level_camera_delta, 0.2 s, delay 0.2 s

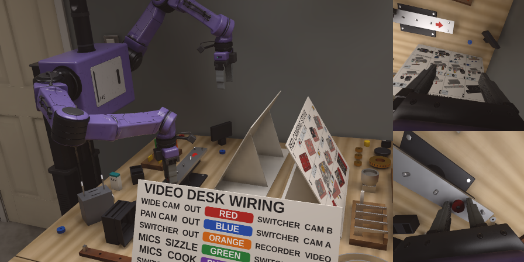R -141 666 1244, 0 100 0, 39 0 -92, 36. L 80 414 1514, 0 100 0, 38 0 93, 94. Base. Camera 755, -3 37 93, 100 8 0

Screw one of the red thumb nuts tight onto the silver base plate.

R500500500500612500464 L500500500 B500500500
